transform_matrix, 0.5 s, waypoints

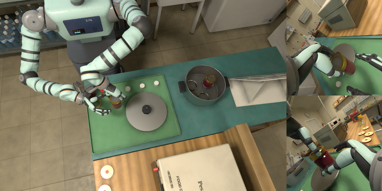R 526 52 170, -8 98 -20, 100 9 0, 78, tips 13 -6 105, 18 84 105, 3 84 105. L 526 101 204, 0 0 -100, -46 -89 0, 51, tips 13 -5 105, 18 -69 106, 3 -69 105. Base. Camera 896 135 1085, -38 11 -92, 20 98 3
right matrix: -0.015 0.996 -0.084 0.526 0.202 0.085 0.976 0.052 0.979 -0.002 -0.202 0.170; gripper: 0.078; thumb: 0.013 -0.006 0.105; index: 0.018 0.084 0.105; middle: 0.003 0.084 0.105
left matrix: 0.886 -0.464 0.005 0.526 -0.464 -0.886 0.000 0.101 0.004 -0.002 -1.000 0.204; gripper: 0.051; thumb: 0.013 -0.005 0.105; index: 0.018 -0.069 0.106; middle: 0.003 -0.069 0.105
base: 0.000 0.000 0.000

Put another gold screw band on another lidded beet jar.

right matrix: -0.016 0.997 -0.080 0.522 0.201 0.081 0.976 0.097 0.979 -0.001 -0.202 0.161
left matrix: 0.923 -0.385 0.004 0.522 -0.385 -0.923 0.001 0.101 0.003 -0.002 -1.000 0.209; gripper: 0.037; thumb: 0.014 -0.026 0.102; index: 0.017 -0.057 0.104; middle: 0.004 -0.061 0.104
